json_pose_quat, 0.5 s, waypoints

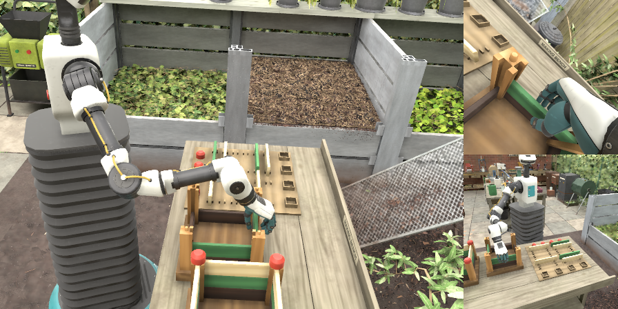R 480 -542 120, -7 6 -100, 99 -13 -8, 30, tips 15 24 125, 21 70 125, 4 69 125, -12 66 122, -28 70 109. Base. Camera 24 -1501 1045, 29 79 -53, 95 -32 5
{"arm": {"position": [0.480, -0.542, 0.120], "rotation": [0.047, -0.751, -0.658, 0.008], "gripper": 0.030, "thumb": [0.015, 0.024, 0.125], "index": [0.021, 0.070, 0.125], "middle": [0.004, 0.069, 0.125], "ring": [-0.012, 0.066, 0.122], "little": [-0.028, 0.070, 0.109]}, "base": [0.000, 0.000, 0.000]}

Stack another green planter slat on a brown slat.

{"arm": {"position": [0.480, -0.542, 0.157], "gripper": 0.028, "thumb": [0.015, 0.025, 0.124], "index": [0.021, 0.069, 0.125], "middle": [0.004, 0.068, 0.126], "ring": [-0.012, 0.069, 0.122], "little": [-0.028, 0.071, 0.109]}}
